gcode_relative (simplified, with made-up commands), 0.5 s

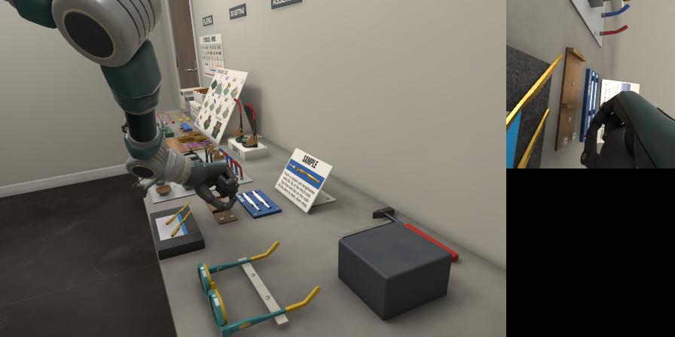R 503 -273 30, 34 -62 -71, 88 48 0, 0, tips 17 39 106, 19 51 108, 7 44 64, -10 42 57, -22 41 52. Base. Camera 130 -868 382, 55 76 -35, 79 -61 -7

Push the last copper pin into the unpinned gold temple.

G91 G1 X-10.2 Y-1.7 Z9.0 A2.5 B1.0 C-4.5 S0.3
